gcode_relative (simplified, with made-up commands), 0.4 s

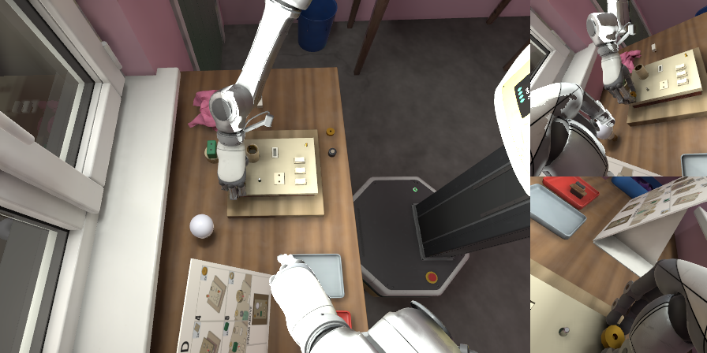R 665 -6 84, 1 0 -100, 9 100 0, 24, tips 15 30 135, 26 70 135, 7 69 135, -10 43 71. L 533 270 287, 0 0 -100, -50 86 0, 74, tips 9 10 133, 16 -112 134, 6 -47 80, -11 -43 71. Base. Camera 578 290 871, 2 -37 -93, -100 0 -3

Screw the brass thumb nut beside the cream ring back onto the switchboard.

T1 G91 G1 X0.1 Y-1.2 Z0.2 A0.0 B0.1 C1.8 S3.6
T1 M100 (thumb) 0.3 6.4 -1.7
T1 M100 (index) -0.6 -2.2 -0.9
T1 M100 (middle) 0.0 -2.3 -1.4
T1 M100 (ring) 0.0 -0.4 -1.0
